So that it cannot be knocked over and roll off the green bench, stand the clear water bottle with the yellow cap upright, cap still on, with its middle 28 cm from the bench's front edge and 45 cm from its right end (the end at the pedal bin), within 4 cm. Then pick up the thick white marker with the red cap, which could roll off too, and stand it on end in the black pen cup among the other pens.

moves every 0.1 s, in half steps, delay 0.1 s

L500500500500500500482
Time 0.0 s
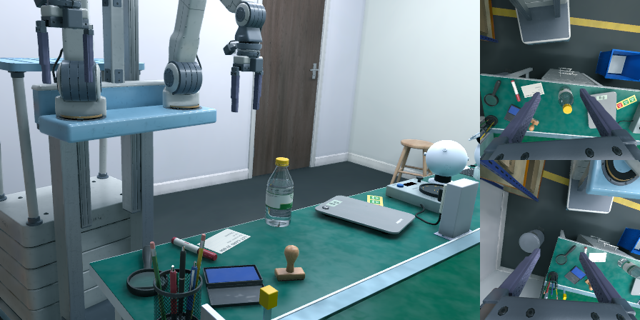C515 R411527480500600500566500575080e392450550 L506549556500600500566500575080e464452607

L512504493497502497500
L530512480492506493500
L555522463487510487500
L577530448482514484500
L590536440478518479500
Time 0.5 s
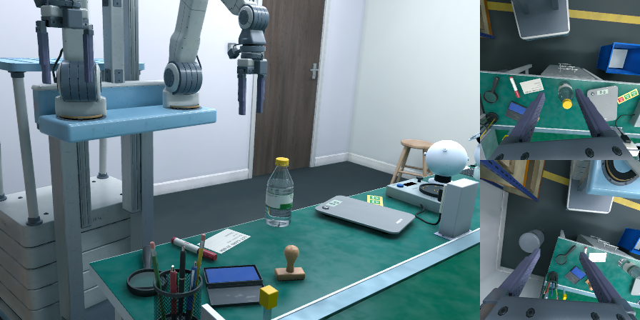C515 R411527480500600500566500575080e392450550 L511551552504600496569500572062e466453605

L593542437477520478500
L587546442477518478500
L575548450478516479500
L558550461481514482500
L540550473484512487500
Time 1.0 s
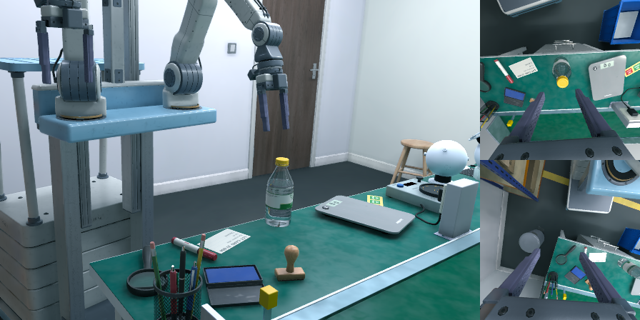C515 R411527480500600500566500575080e392450550 L528560540516596479578501563062e475456598

L524540485490508490500
hold
L503508497497502497500
hold
hold
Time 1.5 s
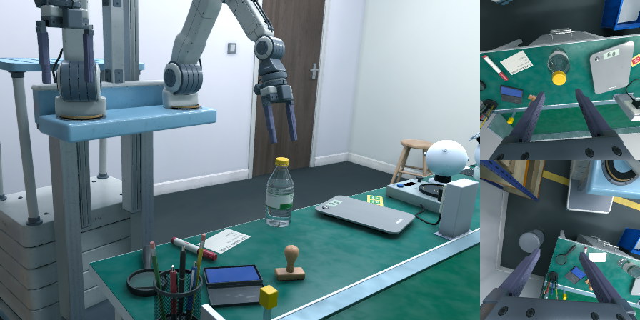C515 R411527480500600500566500575080e392450550 L532566538520594473581500559062e479459594

L500500500
hold
L500506500
L500526500
L498548501
L498564501
L498566501
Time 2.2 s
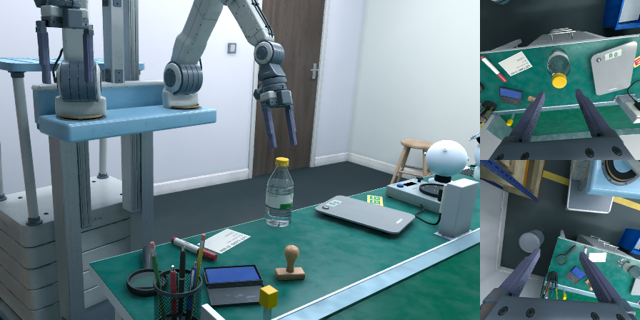C515 R411527480500600500566500575080e392450550 L532571537520594473581500559062e481460593

L498558501
L500546500
L500528500
hold
hold
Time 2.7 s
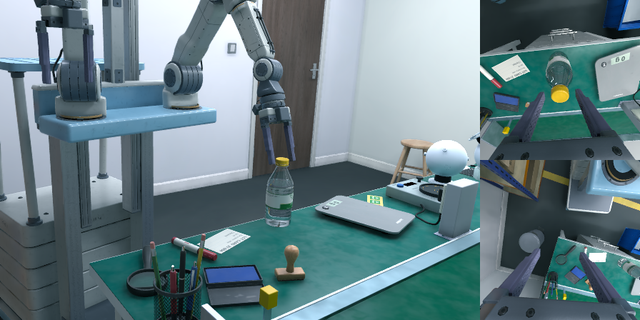C515 R412527480500600500566500575080e392450550 L532581538520594473581500559062e486464588

L500500500500500500460
L500500500500500500460
L500500500500500500460
L500500500500500500490
L500498500500500500490
L500488500500500500490
L500476500
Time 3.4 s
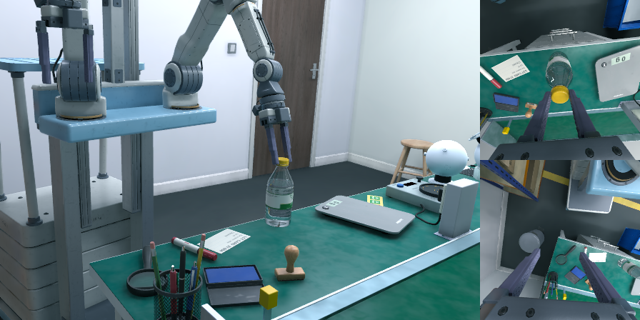C515 R411527480500600500566500575080e392450550 L532581538520594473581500559035e486464588

L500462500
L500458500
L500466500
hold
hold
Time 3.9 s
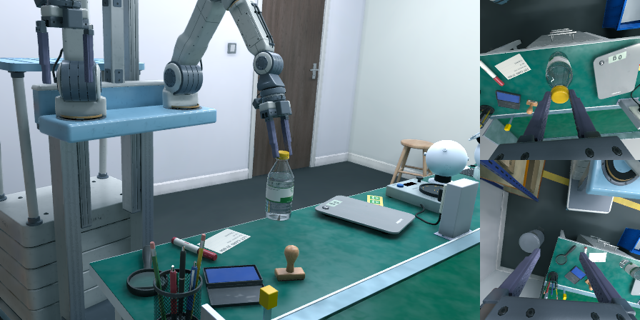C515 R412527480500600500566500575080e392450550 L532576538520594473581500559035e483462590

hold
L500496497
L504496486
L512496470
L521496447
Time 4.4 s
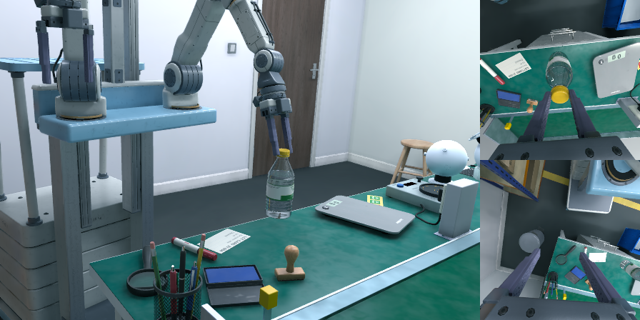C515 R412527480500600500566500575080e392450550 L532575537520594473580500559035e483462591

L529496425499500498500
L539496402
L546494385
L550494374
L552494370
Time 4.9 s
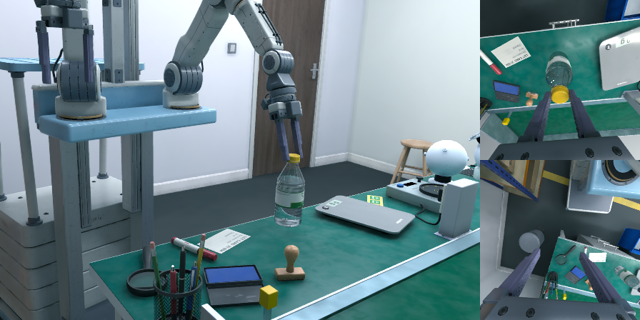C515 R411527480500600500566500575080e392450550 L539574522520594473581500559035e488469582

L549494373
L547492380
L543492391
L540494400
L535500413
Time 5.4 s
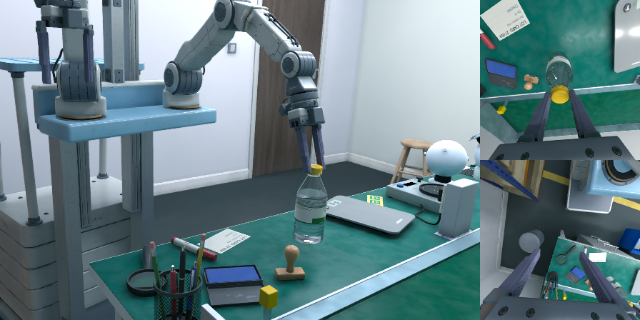C515 R412527480500600500566500575080e392450550 L549574497520594473581500559035e494485567

L530508426
L523520446
L515528465
L509528480
L504524492
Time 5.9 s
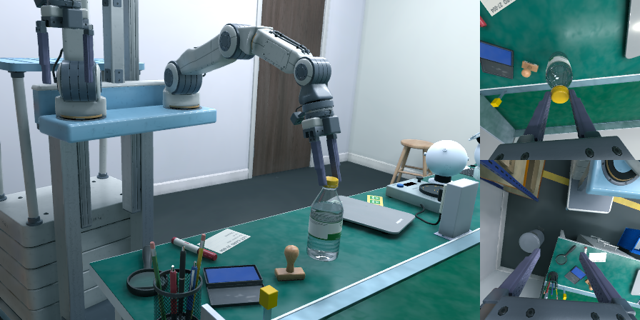C515 R412527480500600500566500575080e392450550 L554578483520594473581500559035e499503558

L502514496
hold
hold
hold
L500500500500500500526
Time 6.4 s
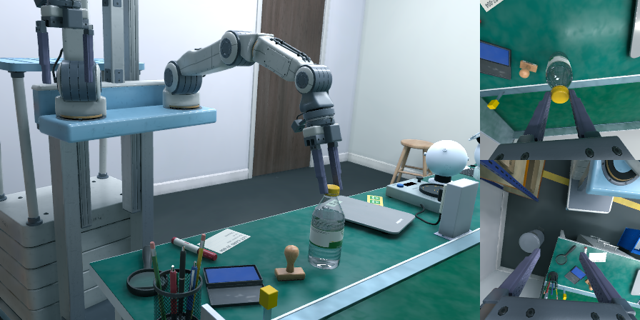C515 R411527480500600500566500575080e392450550 L555581481520594473581500559035e499507557

hold
L500502500
hold
hold
hold
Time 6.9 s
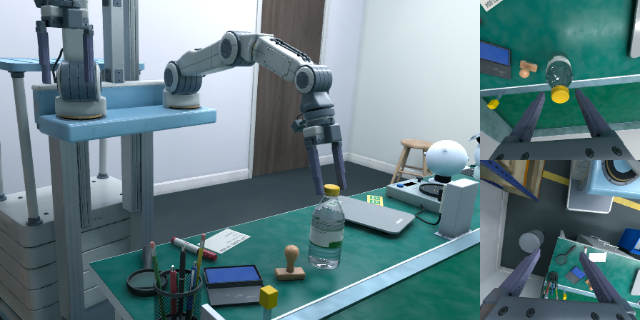C515 R411527480500600500566500575080e392450550 L555581481520594473581500559061e499507557

R520518499501500502464 L500474500
R544538498503498503500 L498448504
R573564498505498506500 L492420522
R591580498506498508500 L484412547
R603592497508498509500 L477422570
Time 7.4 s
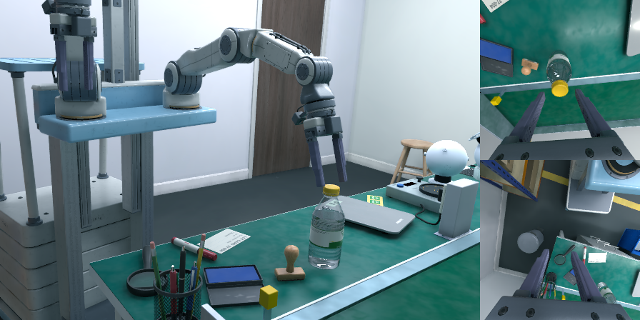C515 R417532480498600501566500575044e394450546 L555575482521594473581500559061e499503558

R607596496508498509500 L471440585
R610596496508498509500 L471458585
R610596496508496509500 L475470577
R610596496509496508500 L482482551
R610596496509496508500 L490492526
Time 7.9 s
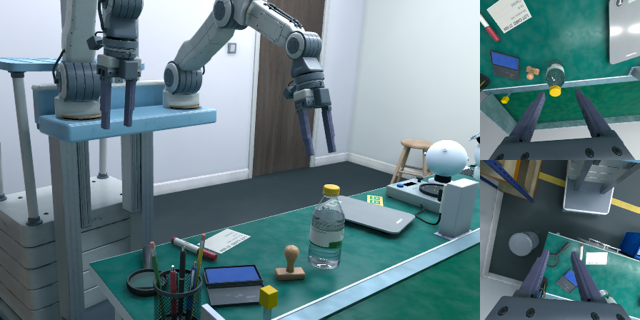C515 R439551479491599507565501576044e407455529 L549562497521594472581500559061e493481570

R610596496508498507500
R610596496506498508500
R610596496506498508500
R610596496506498508500
R607598496506498508500
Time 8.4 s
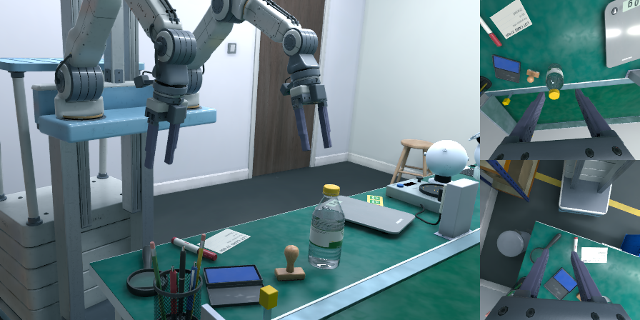C515 R461571478484598512563501578044e428469514 L548561500520594473581500559061e492478572

R606600497508498509500
R600604496508496509500
R594606499508496509500
R580604500508498507500
R562598501507498505500
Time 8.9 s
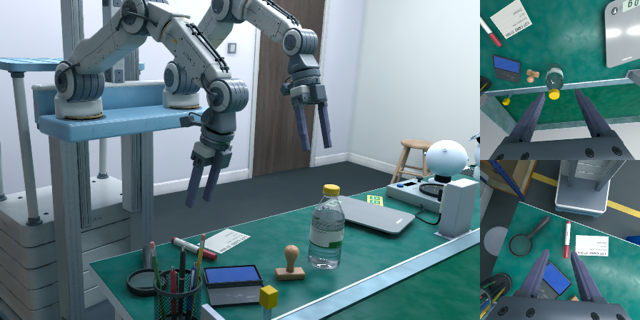C515 R482592477477596517561501579044e448493506 L548561500520594473581500559061e492478572

R542588502505498503500
R525574503503498503500
R511550501
R504526502
R501508502500500500500
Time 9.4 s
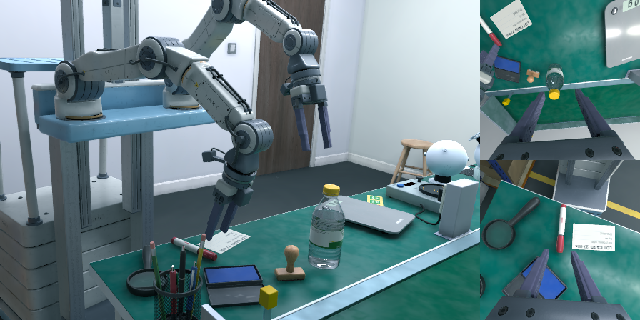C515 R491609478473594521560500580044e456514503 L548561500520594473581500559061e492478572

hold
R500500500 L501500502
hold
hold
hold
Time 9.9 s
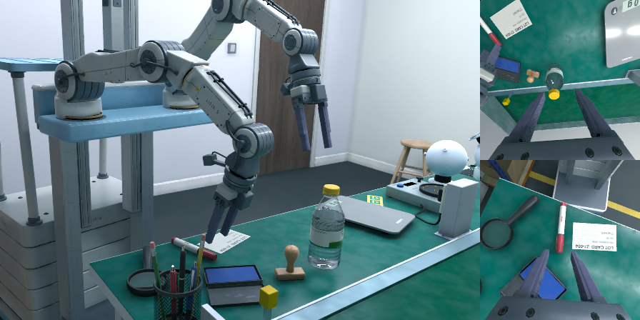C515 R491610478473594521560500580044e457515503 L548561501520594473581500559061e492478572

R498522501
R497544503
R495562504
R495562504
R495554504
R495542504
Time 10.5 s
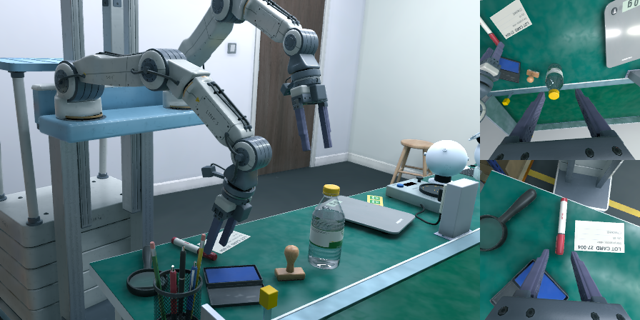C515 R491618478473594521560500580044e457520503 L548561501520594473581500559061e492478572

R497526503
hold
hold
R500500500500500500460
R500500500500500500460
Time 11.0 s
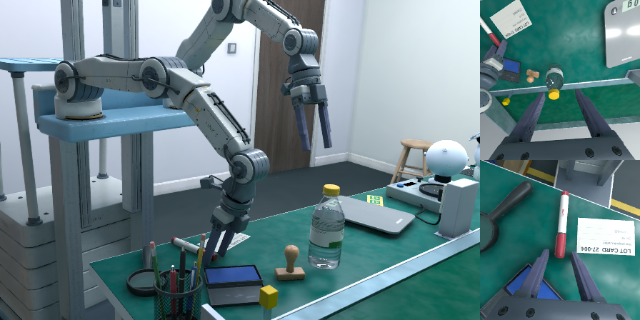C515 R490624479473594521560500580044e458524502 L548561501520594473581500559061e492478572

R500500500500500500471
hold
R499498498
R499488498
R500476500
R500464500
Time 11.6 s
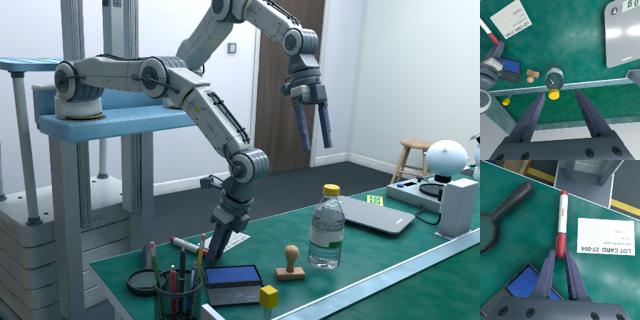C515 R490623479473594521560500580019e458524502 L548561501520594473581500559061e492478572

R500464500
R500472500
hold
hold
hold
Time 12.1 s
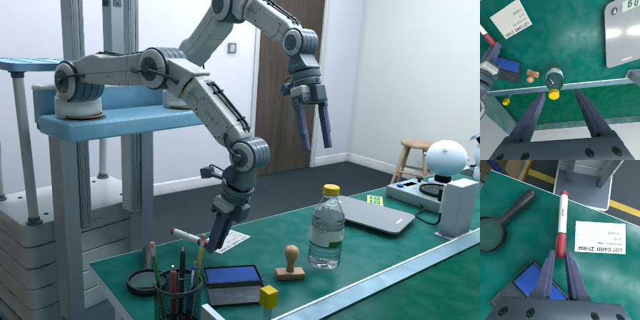C515 R490617479473594521560500580019e457519503 L548561501520594473581500559061e492478572

hold
R499476483492504496500
R498450466484510493500
R497418443473516489500
R493398431465520485500
R492384424461522483500
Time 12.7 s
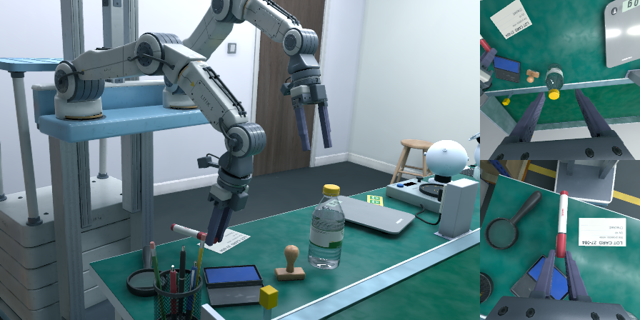C515 R490609473478597513565505576019e455511503 L548561501520594473581500559061e492478572

R490378424459522482500
R489378426459522482500
R488380428458522483500
R487380430458522483500
R486384432458522483500
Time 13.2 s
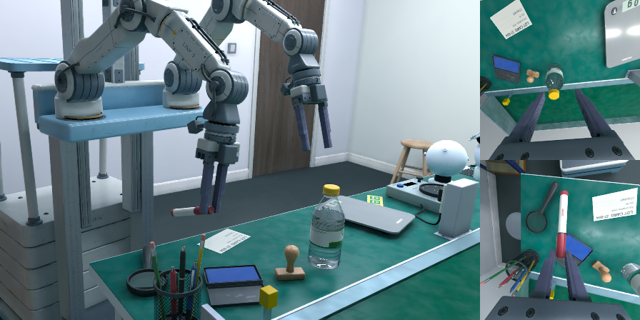C515 R488585457491599487577516562019e445488507 L548561501520594473581500559061e492478572

R486388432458524483500
R484392433459524481500
R486398434459524481500
R484402436459522481500
R486410434456522481500
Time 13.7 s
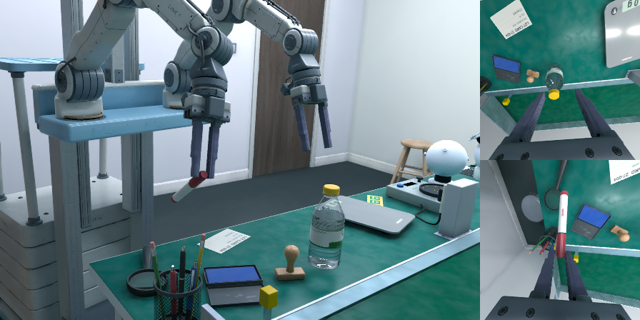C515 R485562444499591459588520542019e436475513 L548561501520594473581500559061e492478572

R486416434456522481500
R486428434456522481500
R487436436458522483500
R487448436458524483500
R490458436458524480500
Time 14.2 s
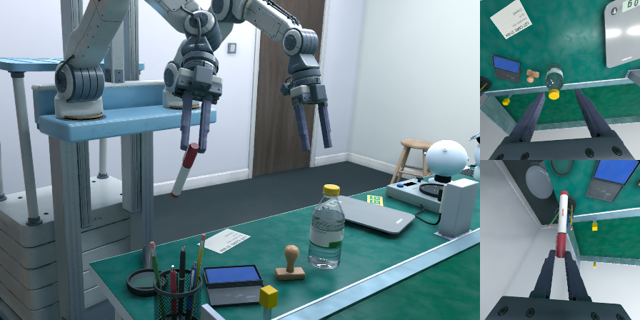C515 R482547430501575434596518522019e431469517 L548561501520594473581500559061e492478572

R489470439458524480500
R489478439458522480500
R489486442458522483500
R492492445458522483500
R493506457461520483500
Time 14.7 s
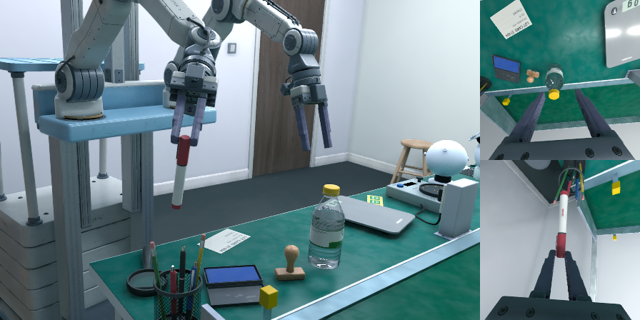C515 R479542418497553415600509502019e433471515 L548561501520594473581500559061e492478572

R495518468465518485500
R495530484471514487500
R495534497478512489500
R497526503485506491500
R497514503492504496500
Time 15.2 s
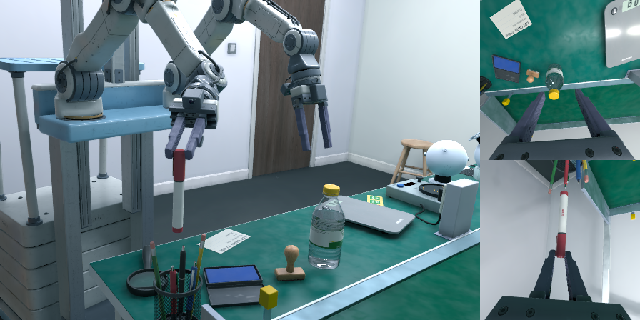C515 R478546413491534407599498490019e439479510 L548561501520594473581500559061e492478572

R498504501
hold
hold
R500522503
R500546503
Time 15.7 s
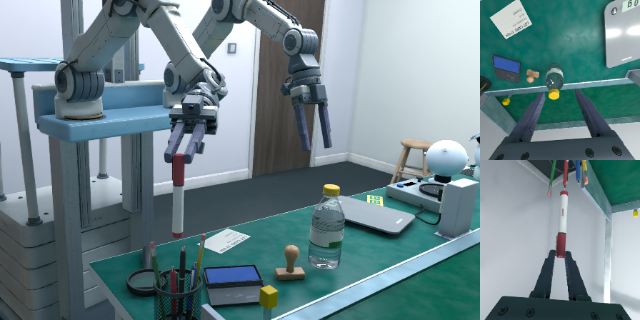C515 R478547413490532406599497489019e441481510 L548561501520594473581500559061e492478572

R500576503
R500594500
R500604500
R500604500
R500596500
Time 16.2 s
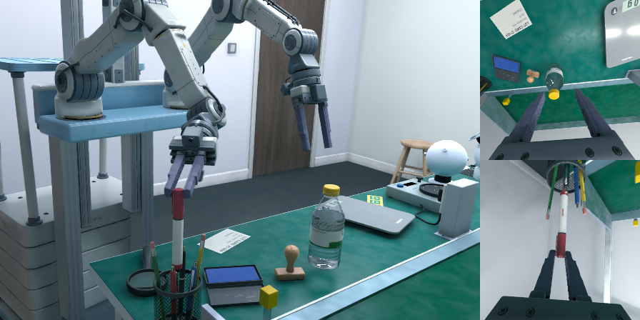C515 R478564413490532406599497488019e445488506 L548561501520594473581500559061e492478572

R502588499
R500580500
R502574499
R500564500
R499556498
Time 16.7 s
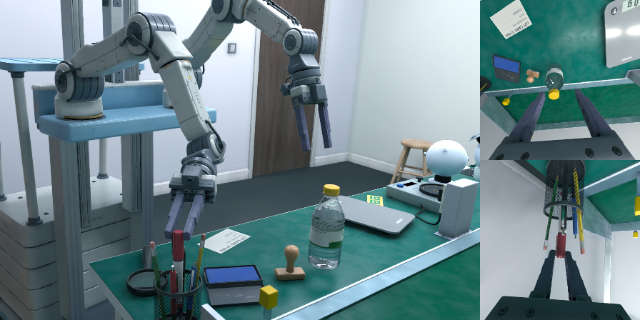C515 R478581413490532406599497488019e450501502 L548561501520594473581500559061e492478572

R499546498
R500540500
R500530500
R500522500
R500512500
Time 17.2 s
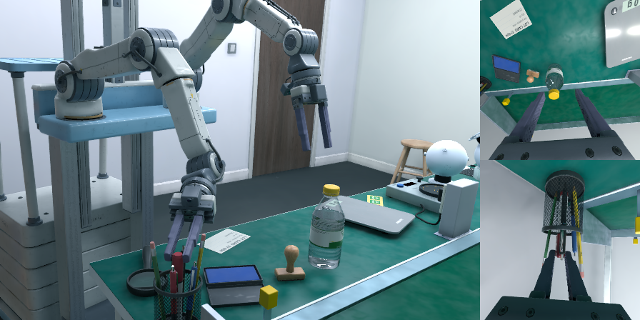C515 R478590413490532406599497489019e452509500 L548561501520594473581500559061e492478572

hold
hold
hold
R500500500500500500510
R500500500500500500505
hold
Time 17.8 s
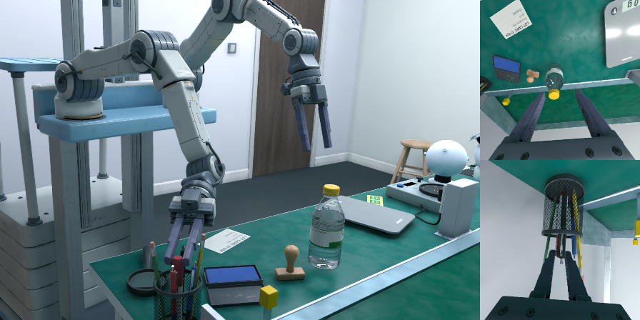C515 R478591413490532406599497489027e452510500 L548561501520594473581500559061e492478572

hold
R500498500
R500488500
R500472500
R501452502
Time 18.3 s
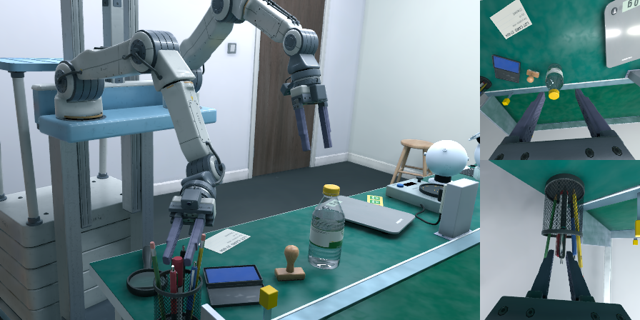C515 R478591413490532406599497489024e452510500 L548561501520594473581500559061e492478572

R501434504
R500418516
R501412530
R505422550
R506440565501500502536
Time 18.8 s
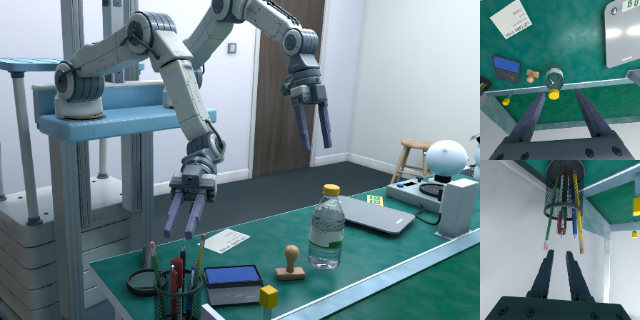C515 R478578415490532406599497489024e450499503 L548561501520594473581500559061e492478572

R507458569
R505470563
R504482543
hold
hold
